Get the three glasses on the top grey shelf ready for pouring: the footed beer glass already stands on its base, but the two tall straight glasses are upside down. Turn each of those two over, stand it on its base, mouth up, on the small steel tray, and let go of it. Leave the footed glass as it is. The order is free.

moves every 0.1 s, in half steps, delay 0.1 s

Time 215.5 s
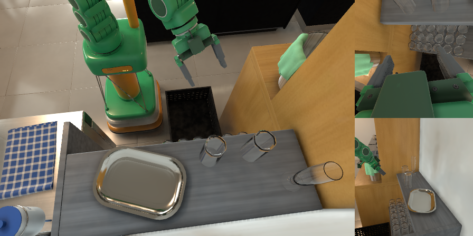C566 R524627336549572452415528456094e447545408

R509544448457504482500
R505544449457508484500
R503544449458512488500e607582544
R503542449456516492500e620598548
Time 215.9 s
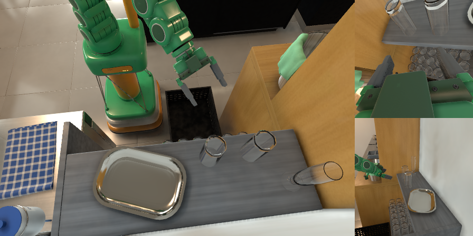C566 R526637325553549431415524452094e465559415

R499538452457520494500e624612549
R498536456459524498500e620622550
R498528460462526499500e612626547
R497528464464528501500e599626541
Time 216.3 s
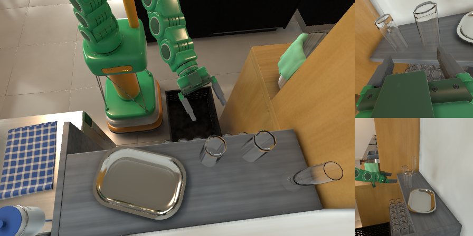C566 R526644315541525412409513461094e489583423

R496524468468528504500e583614531
R500524474473526506500e566592511
R499522476477526505500e553564489
R493522479479528507500
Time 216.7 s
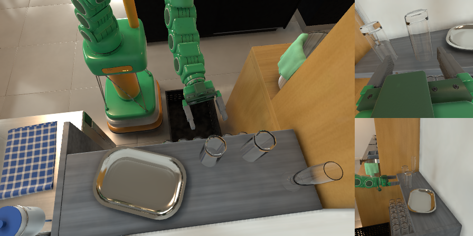C566 R526649309522507403403504478094e503601426

R494516485485524506500
R497510492492512503500
R495502497
hold
